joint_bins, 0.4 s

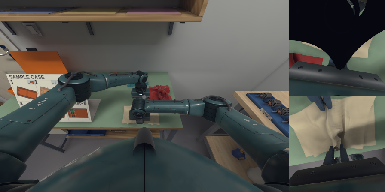R joints 60 11 -93 93 49 -83 87, 399 25 21, 18 0 -98, -2 -100 -1, 19. L joints 77 4 -104 55 94 -76 -130, 510 22 45, -14 1 -99, 1 100 1, 5. Torso joints 469. Base. Head 0 48. Camera 108 0 575, 67 0 -74, 0 -100 0

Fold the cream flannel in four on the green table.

127 128 127 131 126 127 130 44 128 128 128 128 128 128 128 15 128 128 128 128 128 128
